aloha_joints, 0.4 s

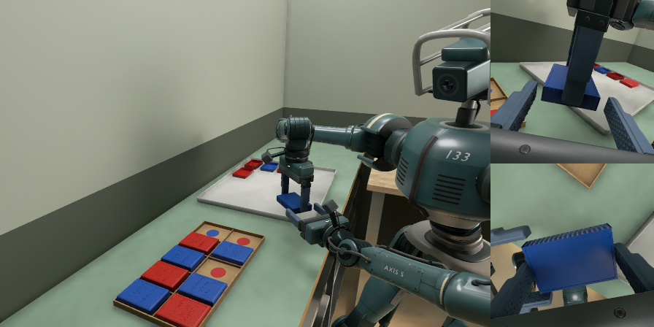R joints 89 52 -73 119 -83 104 68, 382 -199 151, 0 0 -100, 0 -100 0, 93. L joints 78 25 -104 106 50 16 24, 381 -149 139, -1 -100 0, -100 1 0, 80. Torso joints 367. Base. Camera 817 484 549, -36 -87 -34, -92 38 0
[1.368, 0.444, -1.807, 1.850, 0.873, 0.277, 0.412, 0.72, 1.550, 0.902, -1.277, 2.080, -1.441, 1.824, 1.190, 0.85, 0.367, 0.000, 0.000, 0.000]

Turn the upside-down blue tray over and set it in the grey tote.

[1.340, 0.365, -1.766, 1.794, 0.883, 0.237, 0.401, 0.72, 1.550, 0.902, -1.277, 2.080, -1.441, 1.823, 1.190, 0.74, 0.367, 0.000, 0.000, 0.000]
